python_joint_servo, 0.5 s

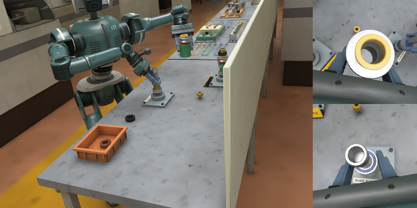R joints 84 19 -87 110 -124 65 49, 447 89 110, 42 47 -77, 74 -67 0, 46. L joints 121 81 -103 124 -86 65 15, 443 281 224, 53 -30 -79, -50 -87 0, 57. Torso joints 367. Base. Camera 1579 -593 617, -78 46 -43, 55 83 -11
right.servo_j([1.457, 0.323, -1.526, 1.925, -2.166, 1.133, 0.863])
right.gripper.move(0.046)
left.servo_j([2.109, 1.417, -1.801, 2.165, -1.496, 1.141, 0.261])
left.gripper.move(0.057)
torso.move(0.367)
base.move(0.000, 0.000, 0.000)

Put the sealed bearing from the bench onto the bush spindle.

right.servo_j([1.467, 0.314, -1.521, 1.912, -2.129, 1.151, 0.849])
right.gripper.move(0.063)
left.servo_j([2.113, 1.417, -1.797, 2.164, -1.491, 1.145, 0.261])
left.gripper.move(0.048)
torso.move(0.366)
